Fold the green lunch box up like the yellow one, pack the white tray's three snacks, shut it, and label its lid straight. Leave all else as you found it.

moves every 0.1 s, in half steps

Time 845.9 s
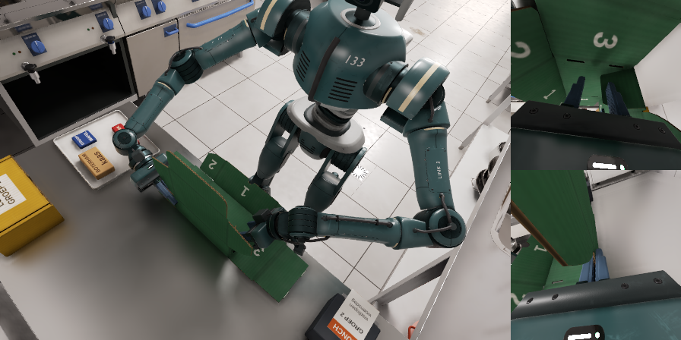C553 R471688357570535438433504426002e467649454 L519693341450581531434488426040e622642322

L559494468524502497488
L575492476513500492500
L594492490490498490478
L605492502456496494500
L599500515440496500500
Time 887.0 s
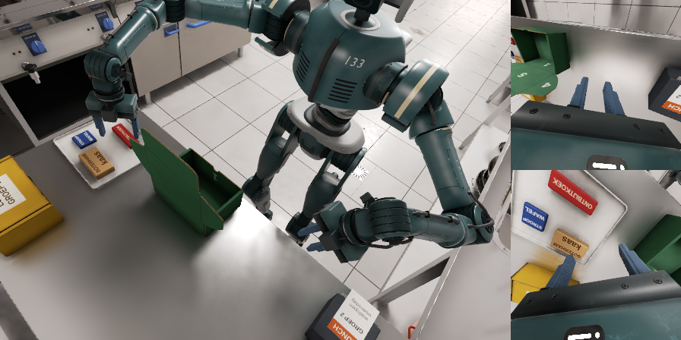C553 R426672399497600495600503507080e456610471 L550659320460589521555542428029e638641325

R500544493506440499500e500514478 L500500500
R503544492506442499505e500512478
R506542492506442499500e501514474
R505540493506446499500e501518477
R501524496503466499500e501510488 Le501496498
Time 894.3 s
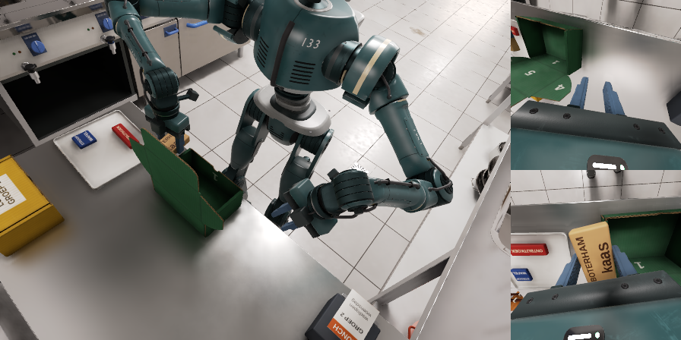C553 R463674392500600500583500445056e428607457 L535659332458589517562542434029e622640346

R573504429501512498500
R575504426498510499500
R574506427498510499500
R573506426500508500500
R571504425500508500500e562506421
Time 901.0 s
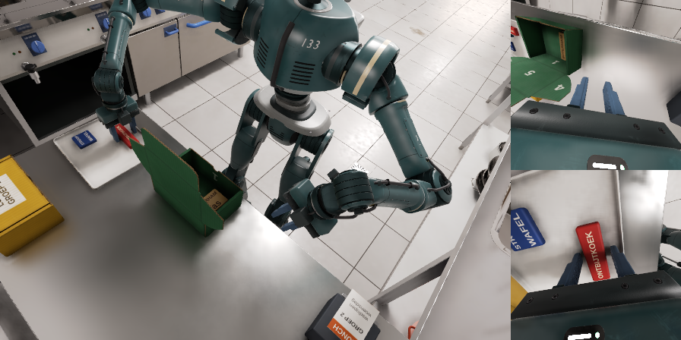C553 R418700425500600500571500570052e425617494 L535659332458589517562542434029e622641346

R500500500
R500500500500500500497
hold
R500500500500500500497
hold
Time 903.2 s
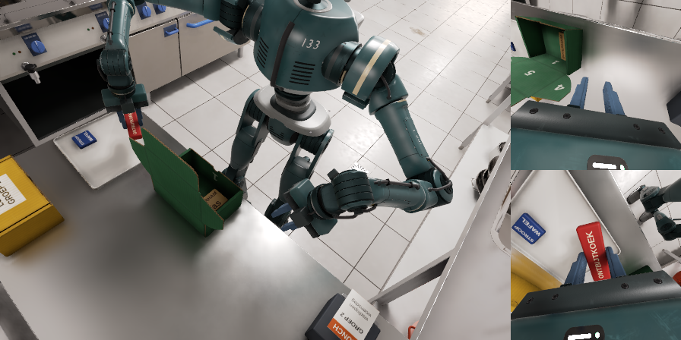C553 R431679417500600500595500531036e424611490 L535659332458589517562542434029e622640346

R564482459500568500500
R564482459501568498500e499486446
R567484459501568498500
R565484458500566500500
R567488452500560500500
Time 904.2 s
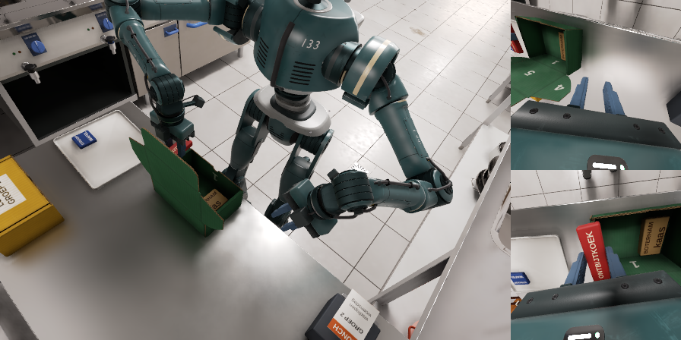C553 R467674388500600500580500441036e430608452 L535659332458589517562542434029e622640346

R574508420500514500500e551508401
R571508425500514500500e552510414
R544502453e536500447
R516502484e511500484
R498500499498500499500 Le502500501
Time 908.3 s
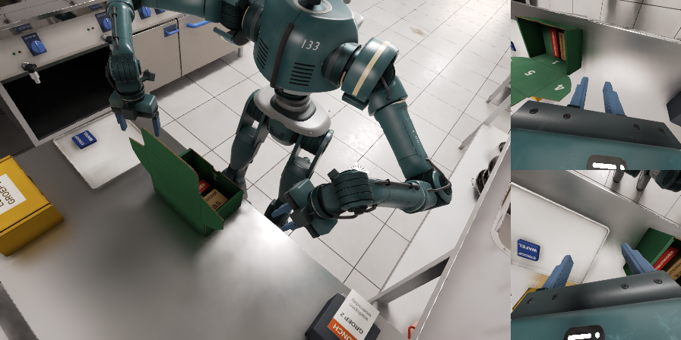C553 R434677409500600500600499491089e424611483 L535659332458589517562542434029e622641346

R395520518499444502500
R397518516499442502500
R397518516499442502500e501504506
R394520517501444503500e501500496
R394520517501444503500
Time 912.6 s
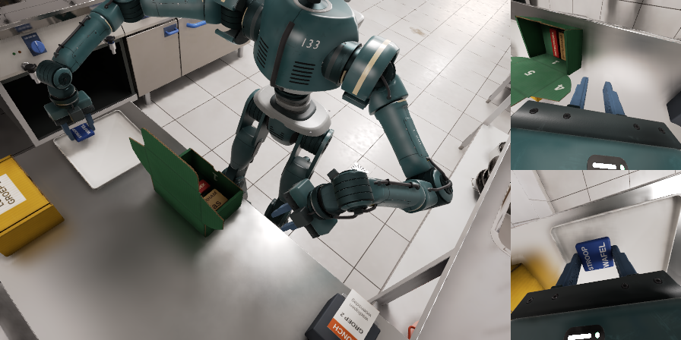C553 R389690417500600500571500570055e424618480 L535659332458589517562542434029e622640346

R548434490e498466520
R569454484500502500500
R583466482500504500500
R594476480
R601480477501504498500
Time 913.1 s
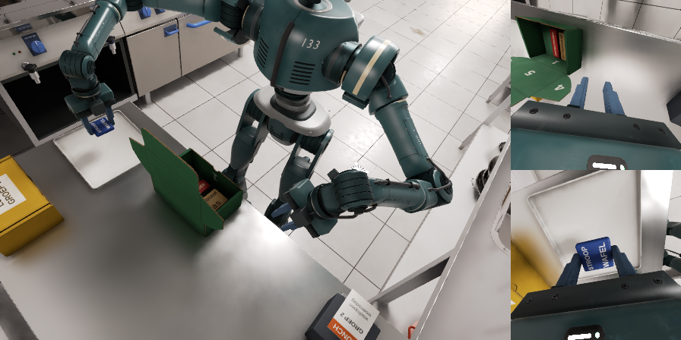C553 R410680413499600500573500569055e424612485 L535659332458589517562542434029e622640346

R604484476
R602484478498504499500e500488486
R602484478e500484478
R604484476501504498500
R602484475
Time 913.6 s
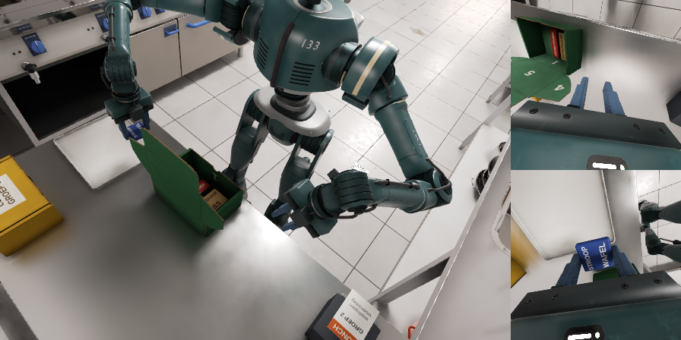C553 R437676406500600500575500566055e424610480 L535659332458589517562542434029e622641346

R599484473
R594490462
R588496453499496497500
R583500443499492497500e516494416
R577504434500488500500
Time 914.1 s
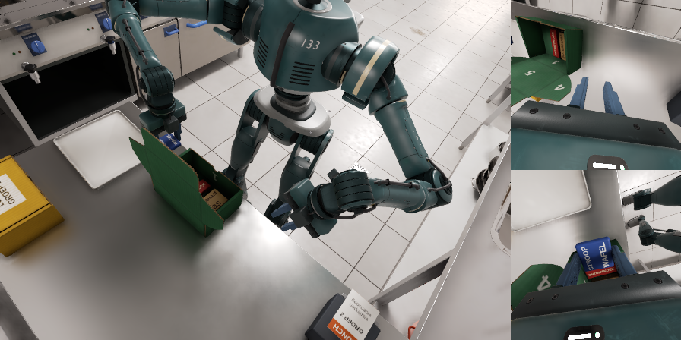C553 R461674394500600500573500569055e426608463 L535659332458589517562542434029e622641346

R574508424500486500500
R565510426500486500500
R539506454498490499500
R514502483498496499500
hold
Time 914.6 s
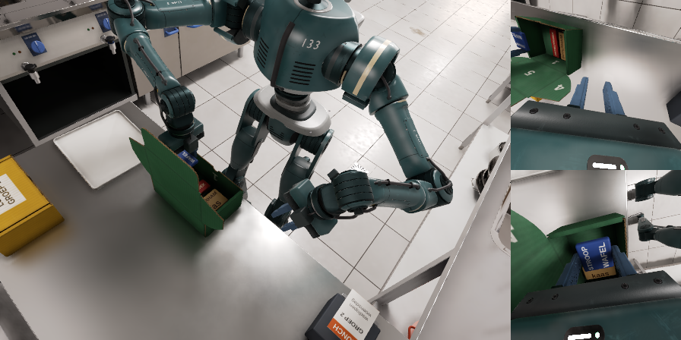C553 R472676382500600500567500574055e433610445 L535659332458589517562542434029e622640346

hold
hold
hold
R497532498
R495562494
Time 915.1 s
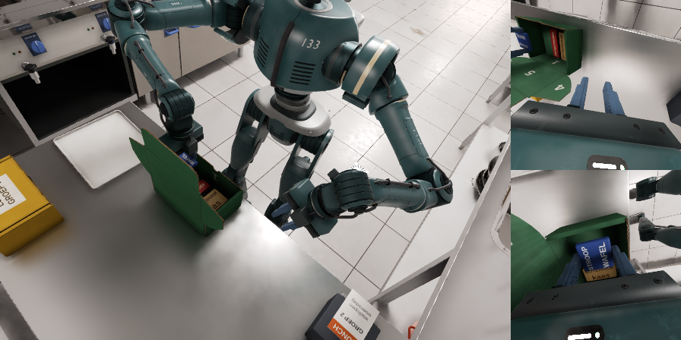C553 R472680381500600500567500574055e433611445 L535659332458589517562542434029e622640346

R495576494e506530487
R495574494
R496566495
R498556496
R499546497
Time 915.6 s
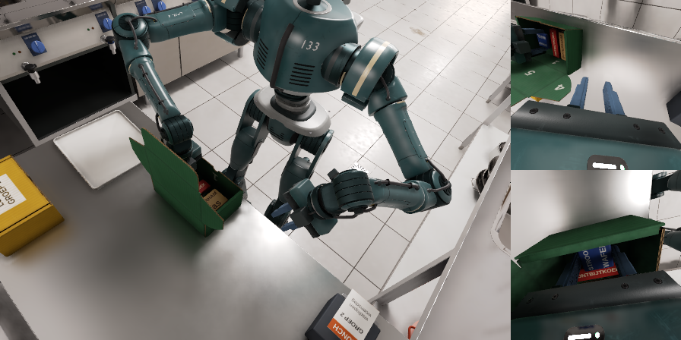C553 R470698380500600500567500574055e435620442 L535659332458589517562542434029e622641346

R500536500
R500520500
R500506500500500500509
R500500500
hold
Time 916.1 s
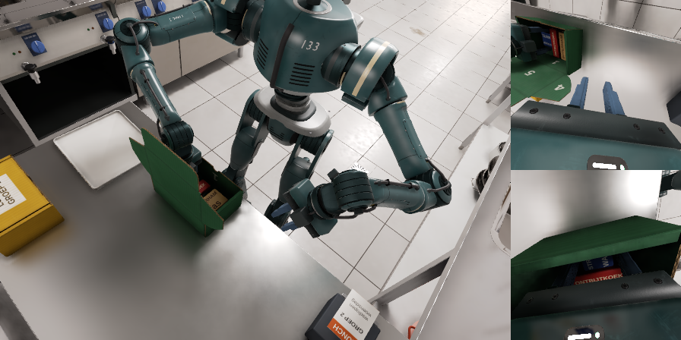C553 R471701380500600500567500575064e435623442 L535659332458589517562542434029e622641346

hold
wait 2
R502454504 L483498496492520512503
R503408507 L467496492485540521500
R499390512497500498500 L461496490484548528500
R489398519495500494497e478450543 L459496489484548528500
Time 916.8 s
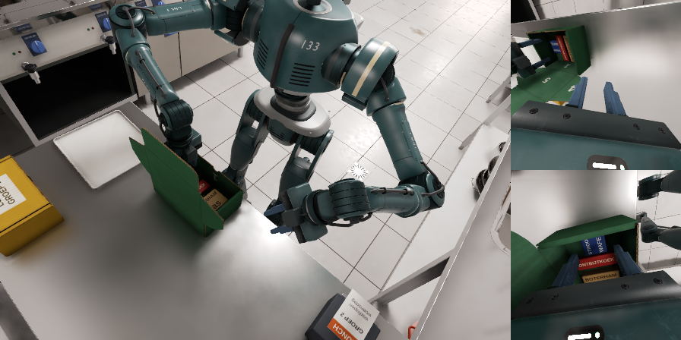C553 R471683382501600498567501574064e433616445 L528659330450584522535543416032e619643346

R474410528491500489500e470458569 L461496490482548526500
R460422538485500483497 L460496492482548526500
R447430546481500478500 L460496492484548528500
R437434549478500475497 L461496493484548528500
R432442543476500471500 L461496493481548528500
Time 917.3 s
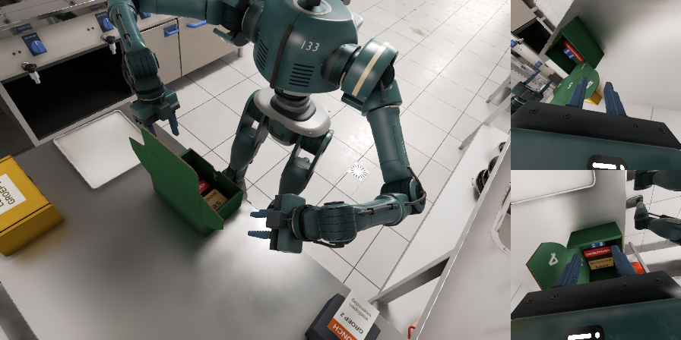C553 R458663393520596482567501574055e425610471 L518658328442574534484531406032e609647344

R432450531474500467497 L462496491481548528503
R428462509472500464500 L464498492484548528500
R426472488467500460497e504520551 L464498492484548528500
R422484461461500454500e501526516 L464498492482548526500
R425494444461502454497 L467498492483544525500
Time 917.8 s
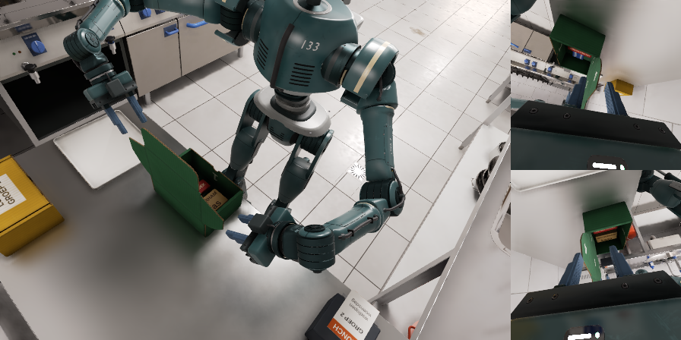C553 R438655391552573455567498575046e424615489 L508657326443566549440507420035e595647343

R451502459474502470500 L479500495489528516500
R482500483490500490497
hold
R504498501500500500497
hold
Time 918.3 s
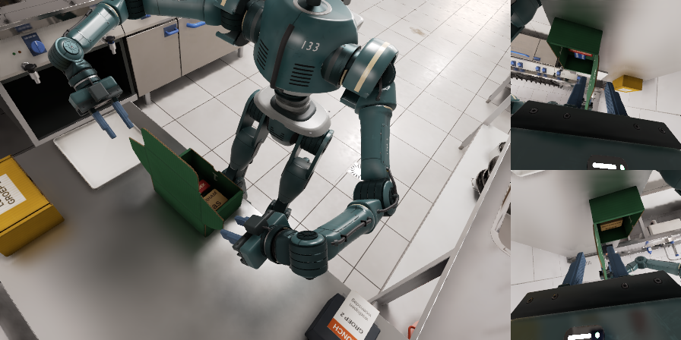C553 R434655387558564450567498575040e424620486 L506656325444564552433502425035e591647342

R500502500500500500497
hold
R504502498500500500494 L499502502500500500496
R515514489500502500500 L487514513
R527530478500504500497 L473528525501500498494
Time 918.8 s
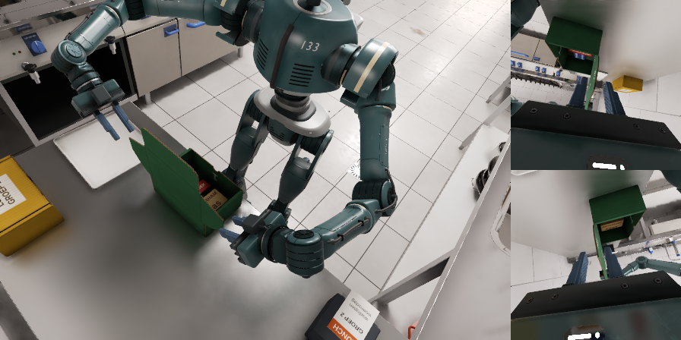C553 R436657385558564449567498574028e424620486 L504658327444564552433502425028e591647343

R534536472501506498500 L467534531
R533534474503506499472 L468532529501500498471
R521522483 L480520518
R508508496500502500500 L493506507
hold
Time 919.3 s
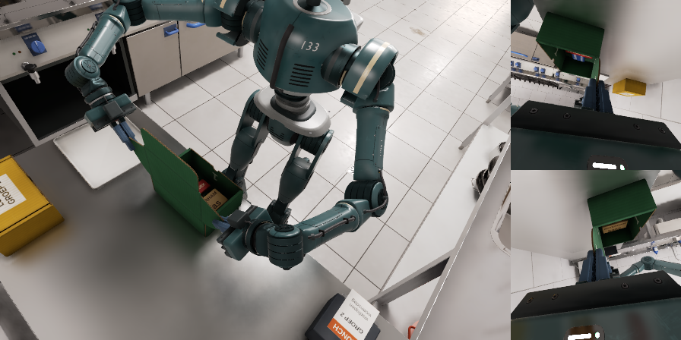C553 R442663381556564448570497572003e424623483 L499664332444565552433503425003e588651345

hold
hold
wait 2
R498500499500504500500 L500500500500498500500
R502498501500518500500 L502500501500482500500
R503498502500534500500 L502498504499466502500
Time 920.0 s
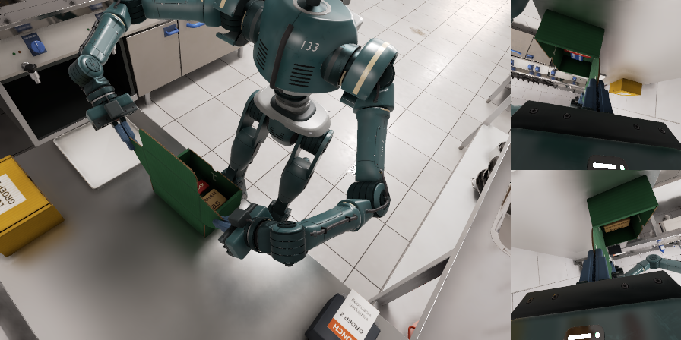C553 R442663381551565443576497565002e424622485 L499664332440565547440503420002e590652345

R508500503499542502500 L504498505499456502500
R507500500502544501500e503478538 L501498506499454502500
R508500498502544501500 L498500506500454500500
R508500498502544501500 L498500506498454499500
R511500498502542501500 L497500508498454499500
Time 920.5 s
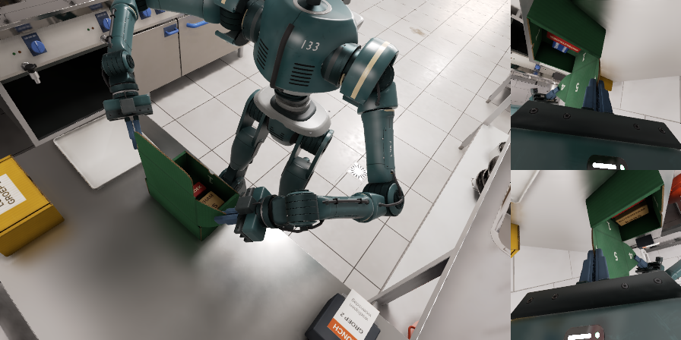C553 R444663381524565428595499530002e425618494 L499663335426565518478502402002e603657349

R511502495503542499500 L494500508498454499500
R509502494503542499500 L492502509497456501500
R510502492502544501500 L492502509497456501500
R510502490502544501500 L489502509497456501500
R509502487501544498500 L487502508498454499500
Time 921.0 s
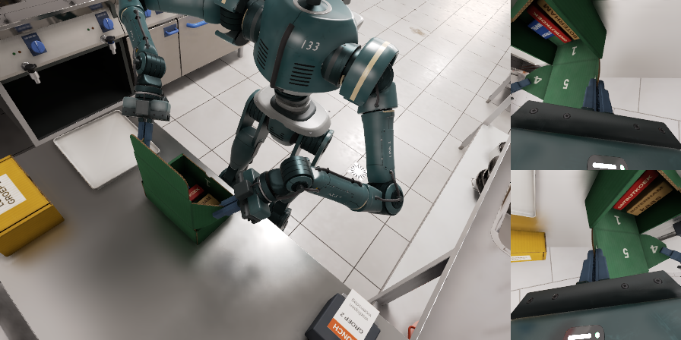C553 R447663379493565424600500491002e425618492 L497663337425565486519501402002e605661352

R507504486501544498500 L484504509498456499500
R507504483500544500500 L483504508497456501500
R508504481500544500500e499514427 L483504508497456501500
R506504480500544500500e503508417 L481504506497456501500
R506504480498544499500e510512415 L479504505499456502500
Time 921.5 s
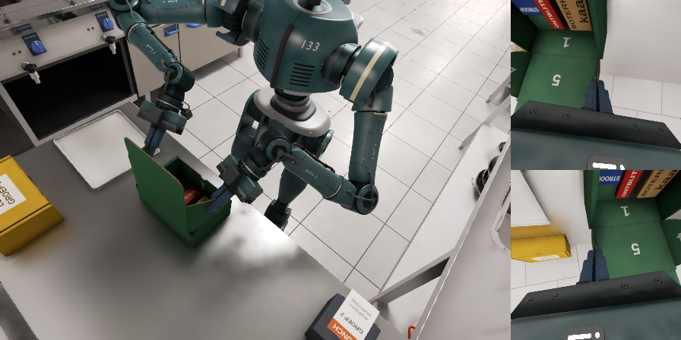C553 R450663375462563432588501452002e425622474 L492663340437563455558500418002e592668357

R506506480498542499500 L478506504499456502500
R505506479498542499500 L476506503497456501500
R506508480497540501500 L478506504496458502500
R503512488489526505500 L489512502489474509500
R501520498481510514500 L499518502481492516500
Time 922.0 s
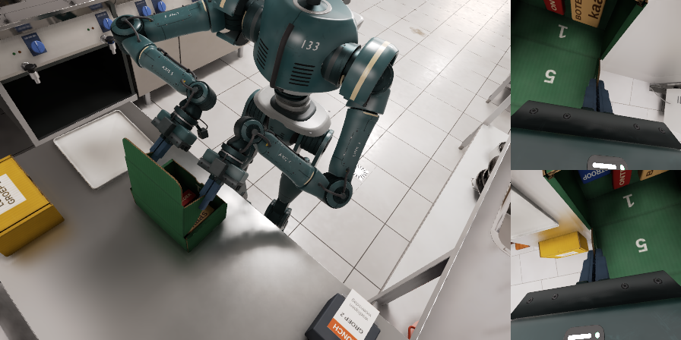C553 R451664370440555442569499428002e430627454 L488665341450556433581502441002e577671363

R501524506476500520500e503524502 L506522502474500521500
R501526506475498522500 L507526500471502521500
R498526503475496522500 L504526498471504521500e558514511
R497528505474496524500 L504528498471504521500e554510510
R495528504476496525500 L503530495469506520500
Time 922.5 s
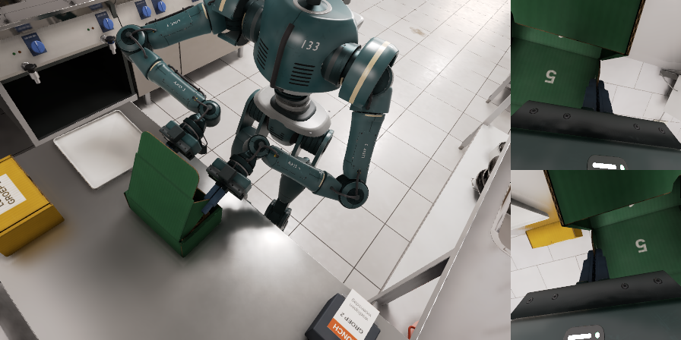C553 R452670372434524429573498431002e431635455 L489671342439525425578503438002e592676367

R495528504476496525500 L503530495469506520500
R494528501477496523500 L503530492470504518500
R494526498481498521500e513526492 L500528493474504516500
R496516499488500514500e508514491 L501518496483502510500
hold
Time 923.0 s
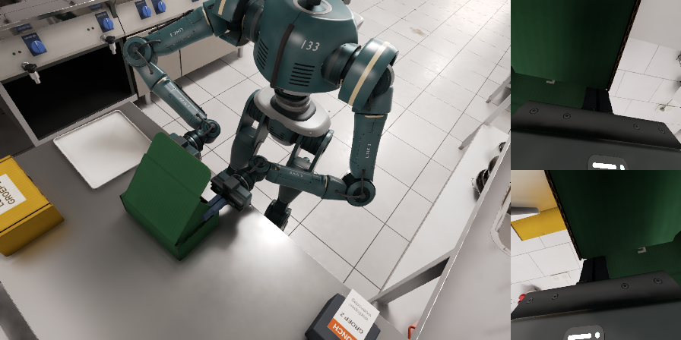C553 R451676372434499425575500434002e434642454 L489676341434500425575500434002e599679370

hold
hold
R498500499501502498516
hold
hold
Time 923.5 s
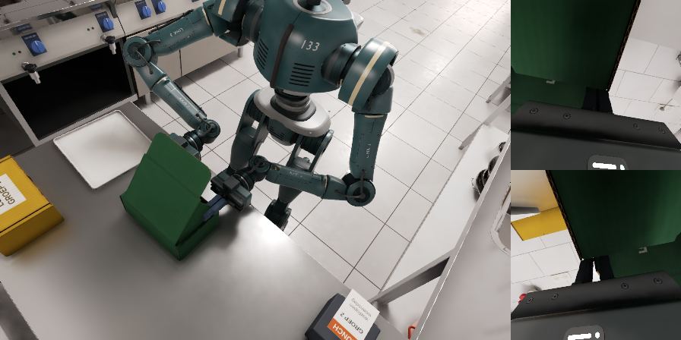C553 R451676372434500425575500434016e434642454 L489676341434500425575500434002e599679371

hold
hold
hold
R513500516503498499500
R536496547504498501500
R540488559516496501504e489492519
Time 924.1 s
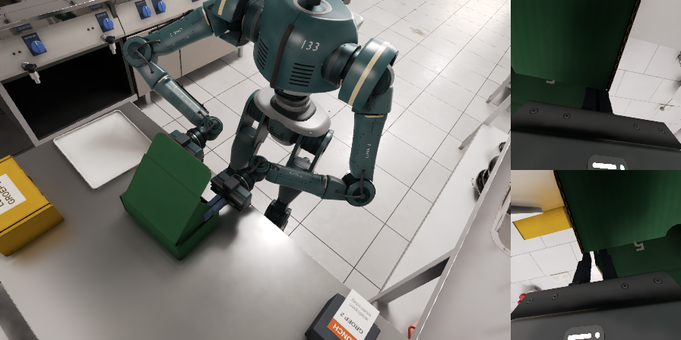C553 R454676376434501424576501434018e434643456 L489676341434500425575500434002e599679371

R523478552532492503500e476460525
R500464536545488504507
R484458528555484504500
R475454522560482505505
R473454522564482505500
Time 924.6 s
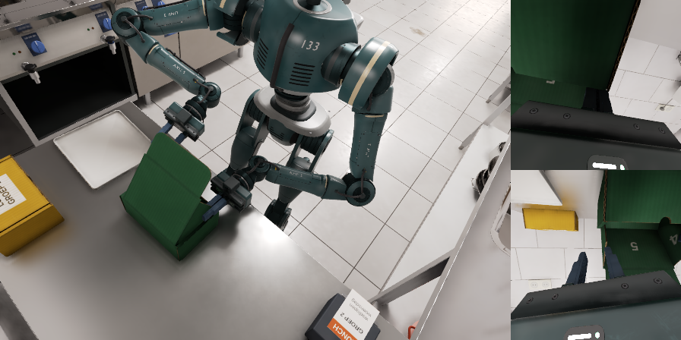C553 R454667386442532425582529450033e426626467 L489676341434499425575500434002e600679371

R472454520564482505506e486398549 Le500500500
R473454515564478503500
R477454506562474501510
R485454494560468497500
R491454484558464494512
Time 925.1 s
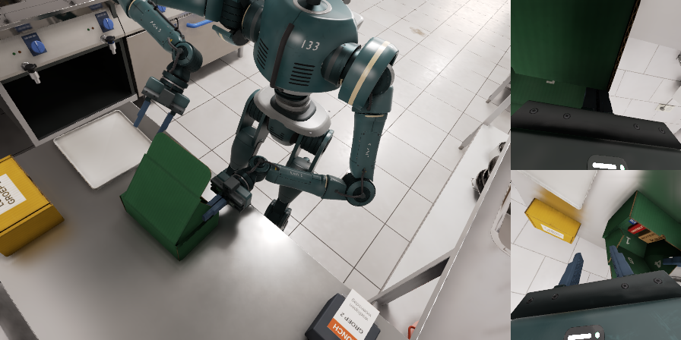C553 R447654389456570443587548492049e425602477 L489676341434499425575500434002e600679371

R496452478554460491500
R498454472553458490512
R500454468552458487500
R505458465550458488511
R508464460544460489500
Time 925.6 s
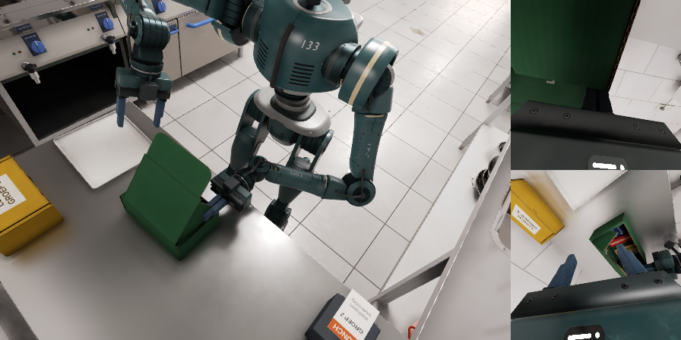C553 R447641381481594472584530544079e429591466 L489676341434499425575500434002e600679371

R516476448537466489505
R528490434530472489500
R537504421521478490503e550500396
R542512410516482491500e560506395
R546518405513484492503e571516393
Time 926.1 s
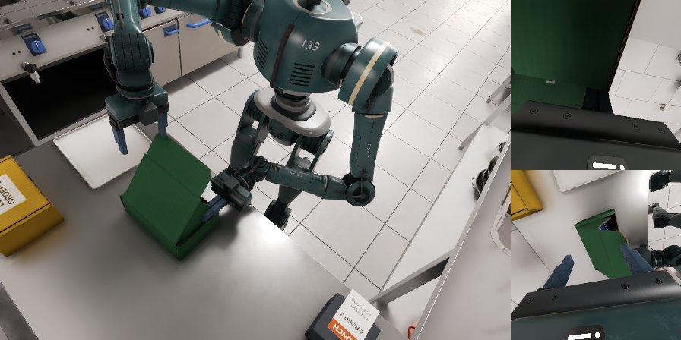C553 R455638363495600494572508569087e441589439 L489676341434499425575500434002e600679371

R547518404511486491500
R535516427509490494500
R515508464
R501502491
R496500499497500501500
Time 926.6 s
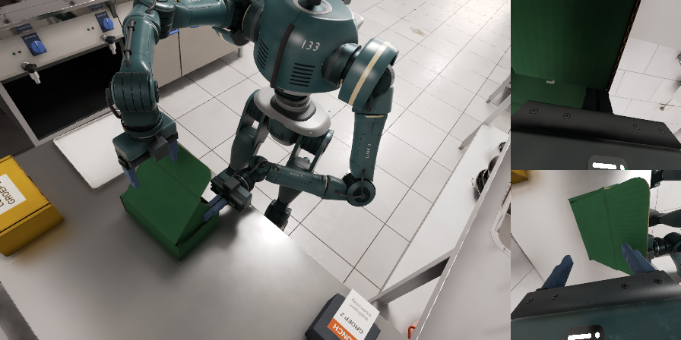C553 R463641348500600501566499575090e455594422 L489676341434499425575500434002e600679371

R498500499
R505510506502498497500
R516526519507496493500
R524540526511496491500
R525546527
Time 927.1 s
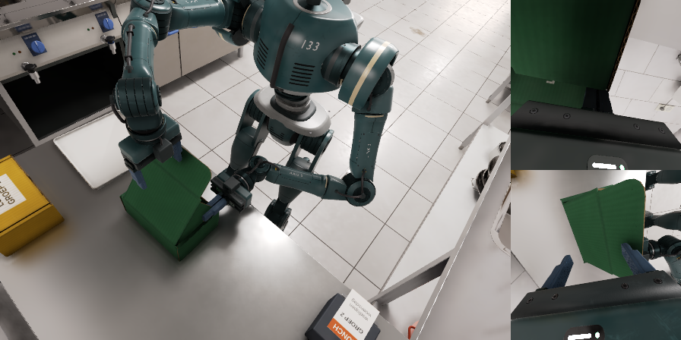C553 R465646351504600505564494576090e453596423 L489676341434499425575500434002e600679371

R524548526504500498500
R520554524e480514515
R513558516
R505558506
R495560494500500500497
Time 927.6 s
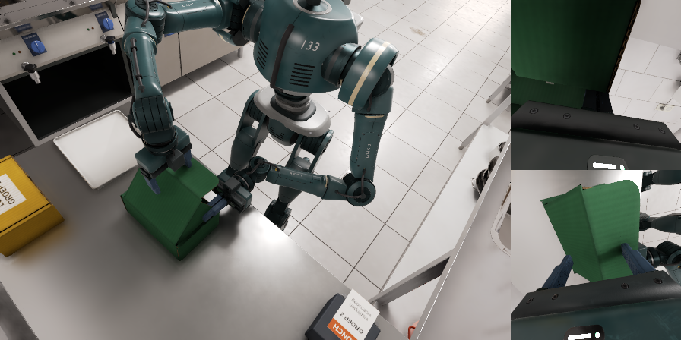C553 R469659356505600506564492576089e449601425 L489676341434498425575500434002e600679371

R485558483
R481548478501500498484
R485536483504500498500
R491522489504500498500 L500500500500500500516
R495512494501500498500
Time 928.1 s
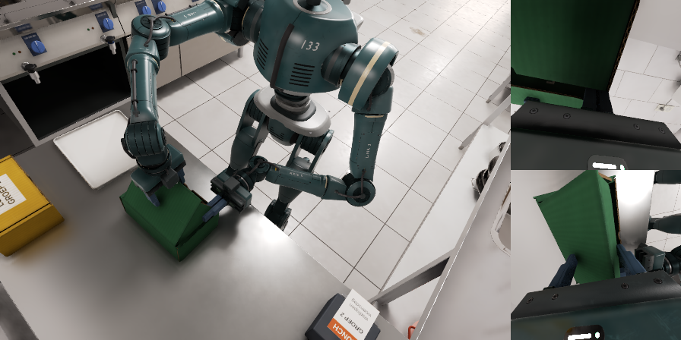C553 R466668352508599510564487576073e453608421 L489676340434500425575500434007e599679370

R497506498498500499497 L500502500
hold
L511502515
L532500541500498500500
L547500562500496500500e533510525
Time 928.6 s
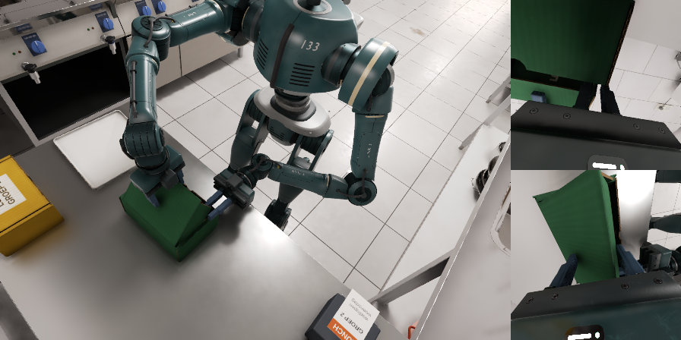C553 R466669352508599509564488576071e452609421 L492676344434500424576500434018e602680372

L551502567e537510528
R501510503494500505503 L552492541495496489504e540498513
R504520508484500516500 L556474492486494471500e541480482
R506528512476500520500 L558460455479494459504e542462456
R508532513476500520500e472484530 L557456442479494456500e542454449
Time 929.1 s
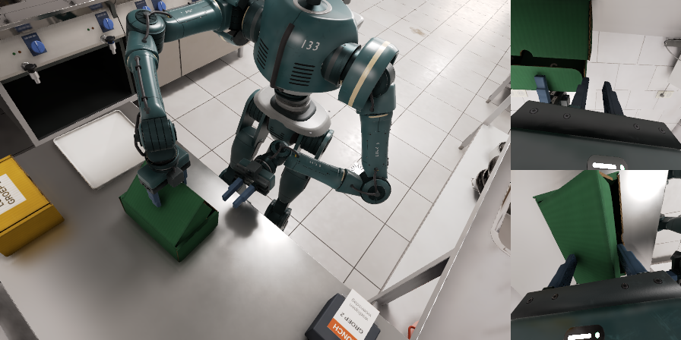C553 R467672353499600498564502577074e448607426 L507672349438505422576481438026e613677371

R510534514483500515505 L557456442479494456504e540448452
R513536516489500509500 L558456443477492455500e541444455
R511530512494500505500 L545466456483494464500
L522482479492496483500
R502510504501500498500
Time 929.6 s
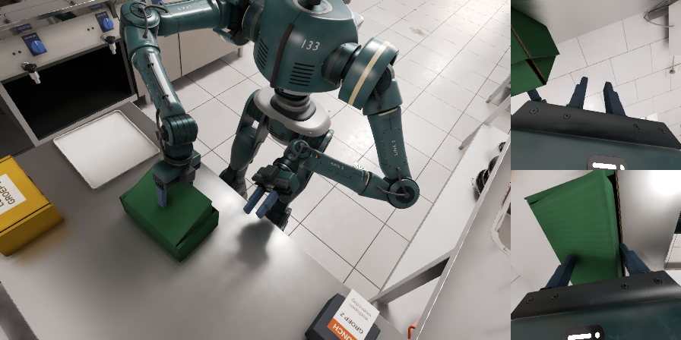C553 R469677356489599487563517576081e445605429 L519662337444512418567448447030e622665362

hold
R501506503 L498502499
R503508507508500496509 L523502491498504496503
R508510513514498490500 L567504480494510491500
R511510515516498487517 L600506471492512487500
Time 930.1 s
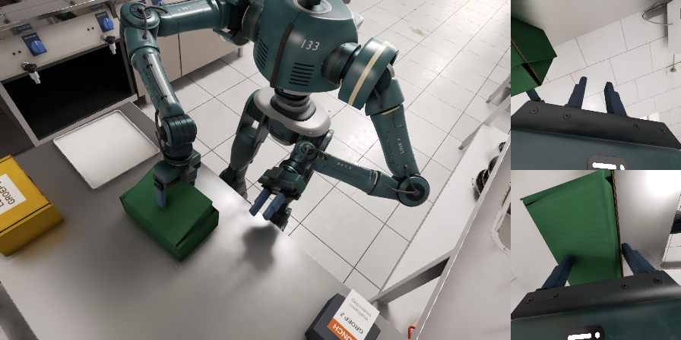C553 R470678357492599490563513577090e445606429 L526663336442511419564445446033e630659361

R515510517515498489500 L608506470493514485500
R513514513511498491509 L606504469492514483504
R511520512510500492500 L606506469492514483500
R509524508509500494500 L606506469491514484500
R505526506 L608506467491516482500
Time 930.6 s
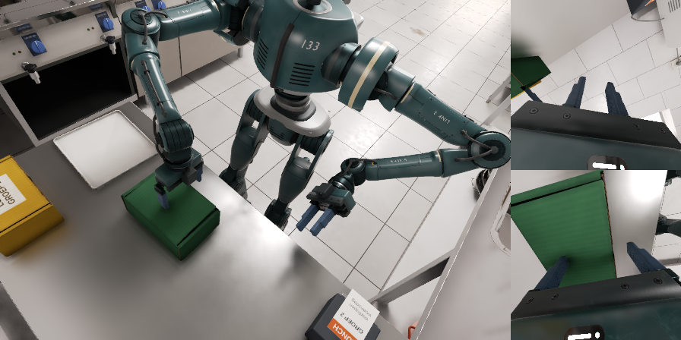C553 R473681360499600499563501578108e445609428 L554665328434515426548433443037e654616364

R504522505 L605506460489518478503e507364529
R502516504 L601508455486522471500e498390530
R498498503503500495496 L599508451484526467500e492412526
R491468506 L596510449482532463500e484430516
R477450506500500493479 L593510445481534460500
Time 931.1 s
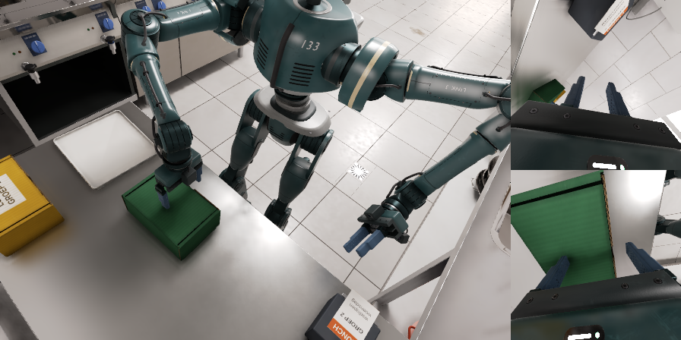C553 R472680361500600500563500578104e444609429 L581667316424525440514417447040e653588371

R467454506496500492500 L593508445481534460500
R457470507496500492474 L593508445481534460500
R452480506493500493500e476492532 L593510445479536459500
R451484505493500493474 L573508458484528470500
R451486508494500491500 L535504481491514484500
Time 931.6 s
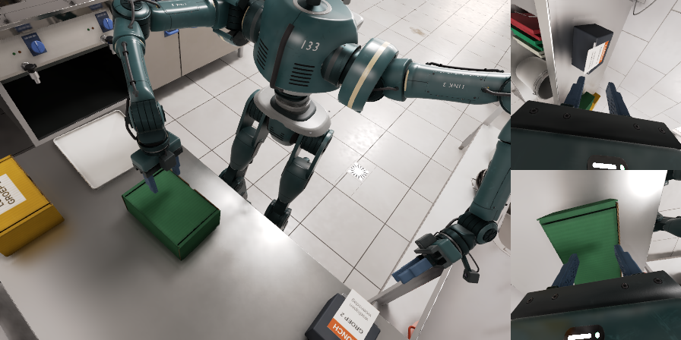C553 R461671362507600494563500578061e438606437 L605669302420544459470411464040e648583367

R451488508492500490474 L507502497
R450488509492500490500
R449486507493500493474
R449486507493500493500
R451486508494500491474
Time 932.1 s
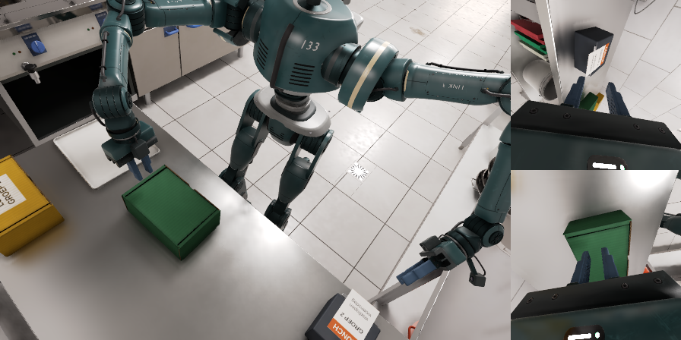C553 R448668364516598488563500578017e433608446 L606670302420545460468412466040e648583367

R451486508494500491500e490498522
R462490506495500494500
R481494504
hold
hold
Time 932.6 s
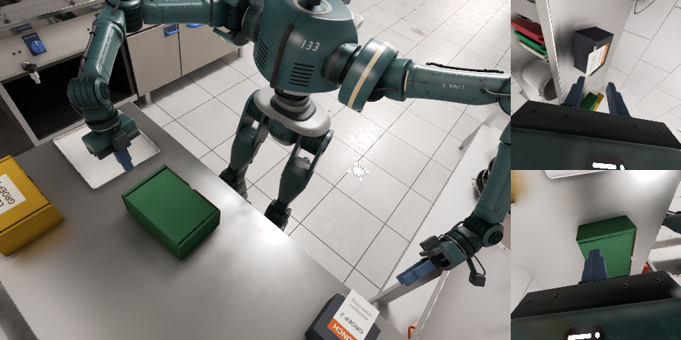C553 R440666366520597484563500578000e431608449 L606670302420545459468412466040e648583367

hold
L481526492490500510494
L462552484480498518488
L456564479477498523500
L458556481476500520497
